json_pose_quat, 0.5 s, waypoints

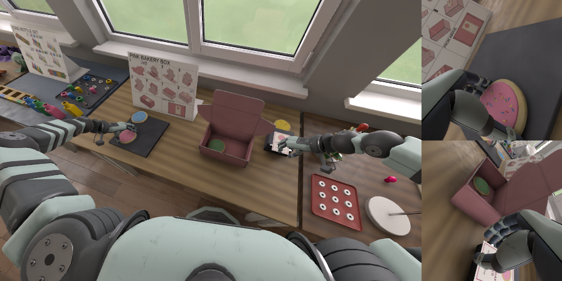R 425 -270 132, 3 2 -100, 47 88 3, 26, tips 12 20 105, 18 58 105, 3 59 105, -11 59 102. L 485 509 26, 0 -2 -100, -79 61 -1, 81, tips 13 11 103, 18 -88 105, 3 -90 105, -11 -87 102. Base. Head 7 58. Camera 121 9 662, 52 7 -85, 12 -99 0
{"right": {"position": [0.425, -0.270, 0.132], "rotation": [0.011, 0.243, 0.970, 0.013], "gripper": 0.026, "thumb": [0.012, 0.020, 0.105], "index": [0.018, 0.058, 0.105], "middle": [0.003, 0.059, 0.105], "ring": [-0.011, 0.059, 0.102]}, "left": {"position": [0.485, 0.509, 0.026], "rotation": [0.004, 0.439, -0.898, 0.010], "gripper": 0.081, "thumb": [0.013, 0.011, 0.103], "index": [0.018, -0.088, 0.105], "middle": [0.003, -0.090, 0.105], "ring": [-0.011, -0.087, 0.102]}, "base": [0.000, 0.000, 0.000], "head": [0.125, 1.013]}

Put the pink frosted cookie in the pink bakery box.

{"right": {"gripper": 0.027, "thumb": [0.013, 0.019, 0.104], "ring": [-0.010, 0.059, 0.102]}, "left": {"position": [0.485, 0.509, 0.036], "rotation": [0.004, 0.434, -0.901, 0.011], "gripper": 0.073, "thumb": [0.013, 0.002, 0.105], "index": [0.018, -0.083, 0.106], "middle": [0.003, -0.087, 0.105], "ring": [-0.011, -0.085, 0.102]}, "head": [0.121, 1.005]}
